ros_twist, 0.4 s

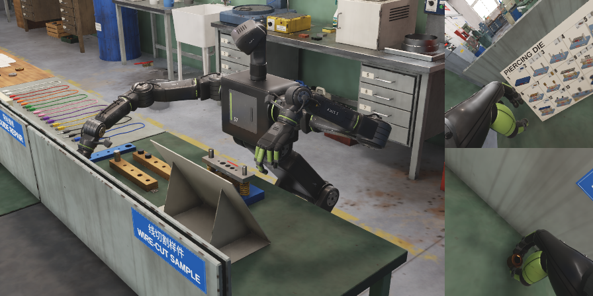R 687 -241 35, 1 1 -100, 99 16 1, 23, tips 15 25 124, 24 63 126, 6 64 125, -10 40 58, -21 40 53. L 355 419 251, 0 0 -100, -100 -4 0, 31, tips 15 -24 124, 23 -70 126, 6 -70 125, -10 -40 66, -21 -39 59. Base. Camera 1324 1446 939, -56 -72 -41, -78 62 -3

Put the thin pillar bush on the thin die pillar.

right_twist: {linear: {x: -0.109, y: 0.098, z: 0.086}, angular: {x: -0.01, y: 0.00, z: 0.16}}
right_gripper: {position: 0.008}
right_thumb: {thumb_x: 0.000, thumb_y: 0.005, thumb_z: -0.002}
right_index: {index_x: 0.000, index_y: -0.005, index_z: -0.001}
right_middle: {middle_x: 0.000, middle_y: 0.000, middle_z: 0.000}
right_ring: {ring_x: 0.000, ring_y: 0.000, ring_z: 0.000}
right_little: {little_x: 0.000, little_y: 0.000, little_z: 0.000}
left_twist: {linear: {x: 0.120, y: -0.031, z: 0.147}, angular: {x: 0.00, y: -0.01, z: -0.07}}
left_gripper: {position: 0.031}
left_thumb: {thumb_x: 0.000, thumb_y: 0.000, thumb_z: 0.000}
left_index: {index_x: 0.000, index_y: 0.000, index_z: 0.000}
left_middle: {middle_x: 0.000, middle_y: 0.000, middle_z: 0.000}
left_ring: {ring_x: 0.000, ring_y: 0.000, ring_z: 0.000}
left_little: {little_x: 0.000, little_y: 0.000, little_z: 0.000}
cmd_vel: {linear: {x: 0.000, y: 0.000}, angular: {z: 0.000}}
